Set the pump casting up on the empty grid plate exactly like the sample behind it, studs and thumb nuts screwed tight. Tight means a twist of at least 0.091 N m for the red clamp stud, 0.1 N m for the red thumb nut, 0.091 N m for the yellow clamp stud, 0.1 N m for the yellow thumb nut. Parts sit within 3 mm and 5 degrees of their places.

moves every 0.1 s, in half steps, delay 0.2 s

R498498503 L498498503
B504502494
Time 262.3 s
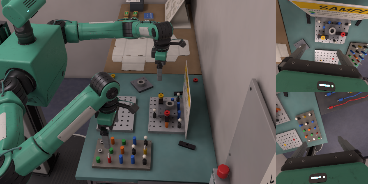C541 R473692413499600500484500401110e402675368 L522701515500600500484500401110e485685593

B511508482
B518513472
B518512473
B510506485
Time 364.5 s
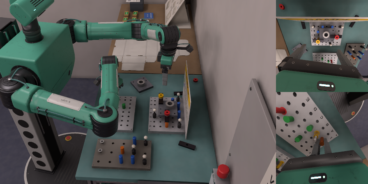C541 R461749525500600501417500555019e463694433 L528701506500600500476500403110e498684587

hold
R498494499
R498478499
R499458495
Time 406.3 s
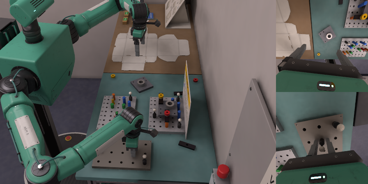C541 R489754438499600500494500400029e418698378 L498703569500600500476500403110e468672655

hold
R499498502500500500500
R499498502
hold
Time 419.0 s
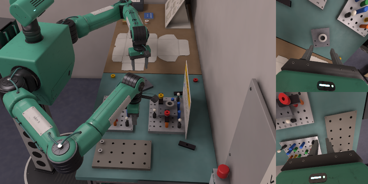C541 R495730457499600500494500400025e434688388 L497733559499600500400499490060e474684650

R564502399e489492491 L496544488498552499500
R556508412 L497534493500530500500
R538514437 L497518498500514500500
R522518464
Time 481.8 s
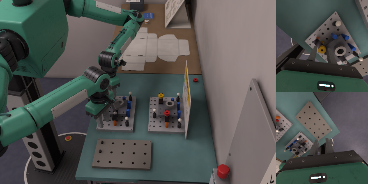C541 R462701434500600500445500417026e397639368 L461738517500600500552500415026e487679607

L497500501500614500500
L497500501498612499500e515458490
L497500501498612499500
L497500501500614500500
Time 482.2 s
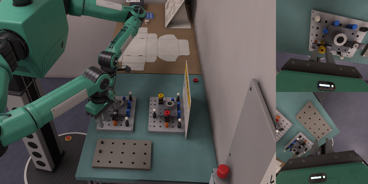C541 R462701434500600500445500417026e397639368 L461738517501600500473501404025e491670604

L497500501500614500500e513460487
L497500501500612500500
L497500501500612500500
L496500500499612502500e509464485
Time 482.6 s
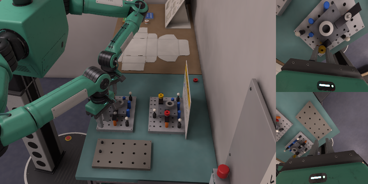C541 R462701434500600500445500417026e397639368 L461738517501600500409501459025e494661601

L496500500499612502500
L496500500498614499500
L496500500498614499500e507460481
L496500500499612502500
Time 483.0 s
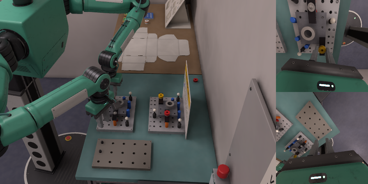C541 R462701434500600500445500417026e397640368 L461738517501600500410500543025e496653598

L496500500499612502500
L496500500500612500500
L496500500500614500500e505464477
L495500501497614501500
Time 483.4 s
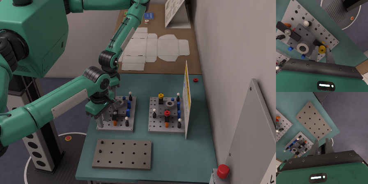C541 R462701434500600500445500417026e397639368 L461739517500600500475500597025e497645594

L495500501497612501500
L495500501500612500500e502466478
L495500501500612500500
L495500501499614502500
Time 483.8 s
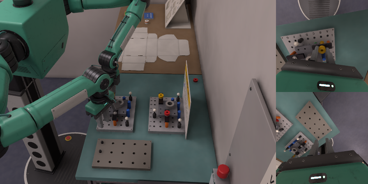C541 R462701433500600500445500417026e397640368 L461739517500600501558499582025e497637589

L495500501499614502500
L495500501497612501500e497466477
L495500501499604502500
L496500502500564500500
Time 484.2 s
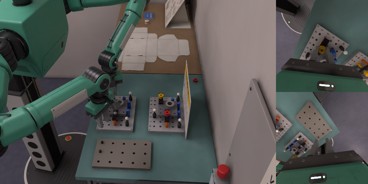C541 R462701433500600500445500417026e397639368 L461739517501600501600499508025e497630584

L496500502500522500500
L496500502499504502500
hold
hold
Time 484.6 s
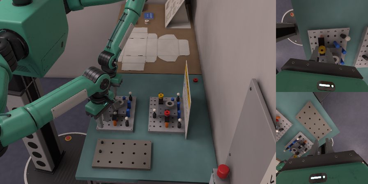C541 R462701433500600500445500417026e397639368 L461739517501600501595499469025e497628582

L496500502500450500510
L496500502500402500509
L497500501500388500500
L499498502500388500500
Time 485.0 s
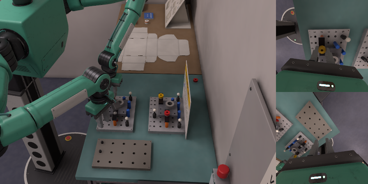C541 R462701433500600500445500417026e397639368 L461739517501600501600499494035e497631585

L499498502500388500500e501532522
L499500502500388500500
L499500502500388500500
L499498502500388500500e499530521
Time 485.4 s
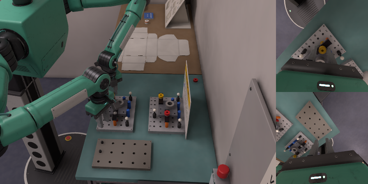C541 R462701434500600500445500417026e397639368 L461739517500600500569500572034e497638590

L498498503500388500500
L498498503500388500500
L499500502502388501500
L499500502502388501500e496532514
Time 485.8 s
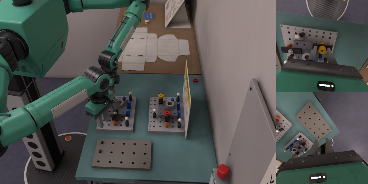C541 R462701433500600500445500417026e397639368 L461739517500600500490500599034e497646595

L499500502501386498500
L498498503501388498500
L496498502500388500500
L499500502500388500500e493534515
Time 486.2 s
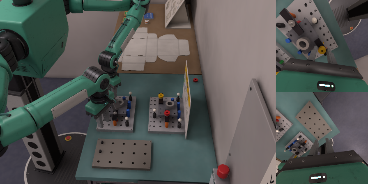C541 R462701433500600500445500417026e397639368 L461739517501600500417500556034e496654598

L499500502500388500500
L499498502500388500500
L498500503500388500500e489536514
L498500503500388500500
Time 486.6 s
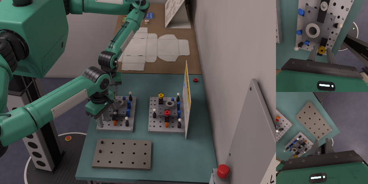C541 R462701433500600500445500417026e397640368 L461739517501600500404500473034e494662602

L499500502500388500500
L499500502500388500500e487538511
L499498502500388500500
L499498502500388500500
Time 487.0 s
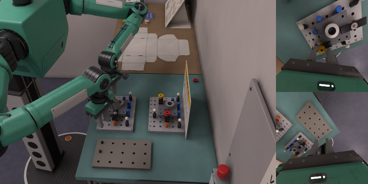C541 R462701433500600500445500417026e397639368 L461739517500600500458500409034e491671604

L498500503500388500500e483540508
L498500503501394498500
L499498502501434498500
L497498501498484499466
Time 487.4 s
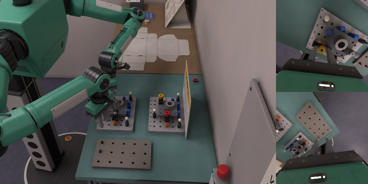C541 R462701434500600500445500417026e397640368 L461739517500600501542500409034e487680606

L497500501498542499500
L499500502500590500500e517462492
L499500502500610500500
L499500502500614500500
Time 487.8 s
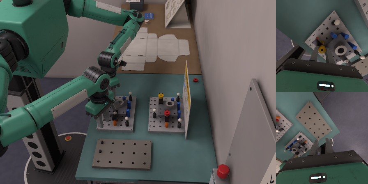C541 R462701434500600500445500417026e397640368 L461739517501600500537500407024e489677606

L499500502500614500500e517456487
L500500500500612500500
L498500499500612500500
L498500499498612499500e513458487
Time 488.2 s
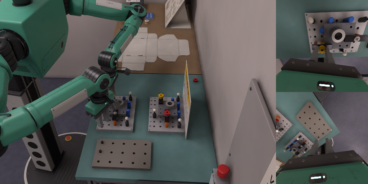C541 R462701434500600500445500417026e397640368 L461739517501600500453501412024e492668604

L498500499498612499500
L498500499500614500500
L497500498500614500500
L497500498499612502500e509462482
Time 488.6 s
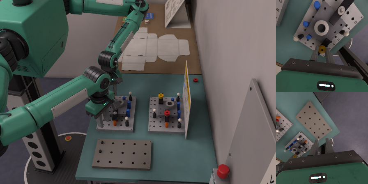C541 R462701434500600500445500417026e397639368 L461739517501600500402501479024e495659601

L497500498499612502500
L495500497498614499500
L494500499497612501500
L494500499499612502500e505464480
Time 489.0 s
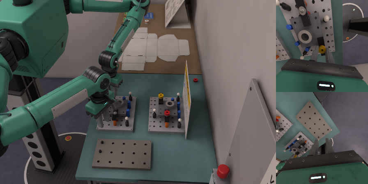C541 R462701434500600500445500417026e397640368 L461739517501600500421500561024e496651597

L494500499499614502500
L494500499497614501500
L493500500497612501500e502468478
L493500500499612502500
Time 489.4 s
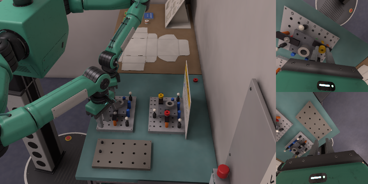C541 R462701434500600500445500417026e397640368 L461739517500600501496499600024e497643593

L493500500499612502500
L495500501497612501500
L495500501499614502500e499468478
L495500501499614502500
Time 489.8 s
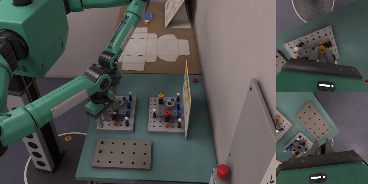C541 R462701433500600500445500417026e397639368 L461739517501600501573499568024e497636588

L493500503499612502500
L496500502499604502500e496472479
L496500502499566502500
hold
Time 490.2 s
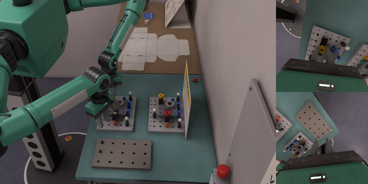C541 R462701433500600500445500417026e397640368 L461739517501600501599499488024e497629583

hold
hold
L496500502500452500510
L496500502500404500500
